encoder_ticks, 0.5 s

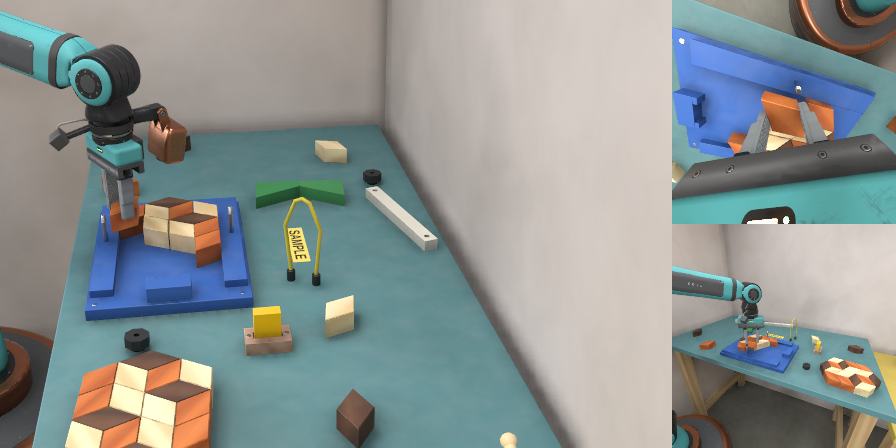R joints 48 -15 116 0 79 -62, 357 -325 101, 0 0 -100, -25 97 0, 40. Base. Camera 111 -1746 757, 37 82 -44, 91 -41 0
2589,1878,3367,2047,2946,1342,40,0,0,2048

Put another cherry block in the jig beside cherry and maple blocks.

2589,1883,3390,2052,2916,1335,29,0,0,2048
